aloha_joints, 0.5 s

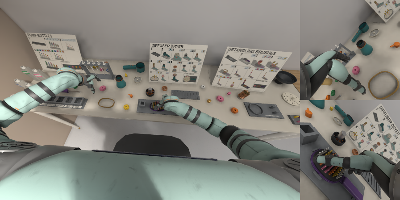R joints 27 25 -56 101 29 -90 89, 413 -72 65, -1 -2 -100, 100 6 -1, 18, tips 83 -4 75, 16 25 78, 5 30 62. L joints 17 71 -29 107 63 -61 55, 454 381 176, -1 0 -100, -100 2 1, 81, tips 13 10 103, 18 -89 104, 3 -89 105. Torso joints 360. Base. Camera 74 7 694, 50 3 -87, 7 -100 0
[0.298, 1.235, -0.511, 1.868, 1.103, -1.066, 0.957, 1.00, 0.013, 0.010, 0.103, 0.018, -0.089, 0.104, 0.003, -0.089, 0.105, 0.468, 0.439, -0.971, 1.765, 0.504, -1.569, 1.547, 0.23, 0.083, -0.004, 0.075, 0.016, 0.025, 0.078, 0.005, 0.030, 0.062, 0.360, 0.000, 0.000, 0.000]

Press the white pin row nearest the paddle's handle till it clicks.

[0.298, 1.235, -0.511, 1.867, 1.104, -1.065, 0.957, 1.00, 0.013, 0.010, 0.103, 0.018, -0.089, 0.104, 0.003, -0.089, 0.105, 0.547, 0.599, -1.059, 1.802, 0.604, -1.253, 1.209, 0.10, 0.100, 0.008, 0.050, 0.016, 0.026, 0.068, 0.005, 0.029, 0.062, 0.360, 0.000, 0.000, 0.000]
